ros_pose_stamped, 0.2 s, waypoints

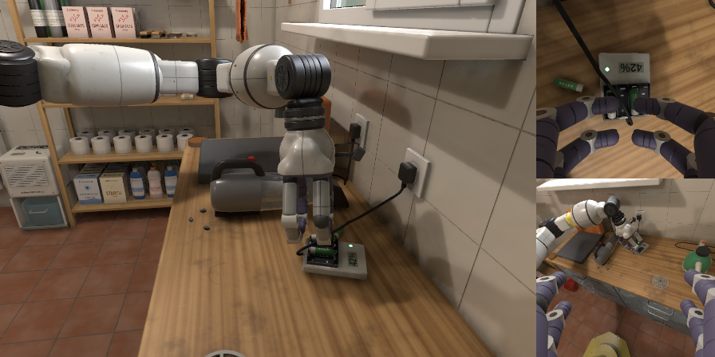R 530 66 470, 16 76 -63, 92 -34 -18, 202, tips 29 -117 235, 29 116 235, -29 116 235, -29 -116 235. L 716 584 48, 21 -13 -97, 36 -91 20, 20, tips 30 23 211, 29 -23 211, -29 -23 210, -29 23 210. Camera 977 36 476, -51 74 -43, 82 58 1
right_pose: {position: {x: 0.5299, y: 0.0660, z: 0.4701}, orientation: {x: -0.763, y: -0.483, z: -0.300, w: 0.308}}
right_gripper: {position: 0.2017}
right_thumb: {thumb_x: 0.0295, thumb_y: -0.1166, thumb_z: 0.2346}
right_index: {index_x: 0.0295, index_y: 0.1164, index_z: 0.2347}
right_middle: {middle_x: -0.0295, middle_y: 0.1164, middle_z: 0.2347}
right_ring: {ring_x: -0.0295, ring_y: -0.1164, ring_z: 0.2347}
left_pose: {position: {x: 0.7157, y: 0.5836, z: 0.0480}, orientation: {x: 0.973, y: 0.194, z: 0.093, w: 0.086}}
left_gripper: {position: 0.0203}
left_thumb: {thumb_x: 0.0296, thumb_y: 0.0230, thumb_z: 0.2107}
left_index: {index_x: 0.0295, index_y: -0.0229, index_z: 0.2109}
left_middle: {middle_x: -0.0295, middle_y: -0.0228, middle_z: 0.2104}
left_ring: {ring_x: -0.0295, ring_y: 0.0228, ring_z: 0.2103}

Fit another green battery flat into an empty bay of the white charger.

right_pose: {position: {x: 0.5297, y: 0.0663, z: 0.4701}, orientation: {x: -0.763, y: -0.483, z: -0.300, w: 0.308}}
right_ring: {ring_x: -0.0295, ring_y: -0.1163, ring_z: 0.2347}
left_pose: {position: {x: 0.7147, y: 0.5837, z: 0.0427}, orientation: {x: 0.972, y: 0.196, z: 0.096, w: 0.089}}
left_gripper: {position: 0.0206}
left_thumb: {thumb_x: 0.0296, thumb_y: 0.0233, thumb_z: 0.2107}
left_index: {index_x: 0.0295, index_y: -0.0230, index_z: 0.2108}
left_middle: {middle_x: -0.0295, middle_y: -0.0229, middle_z: 0.2103}
left_ring: {ring_x: -0.0295, ring_y: 0.0229, ring_z: 0.2102}
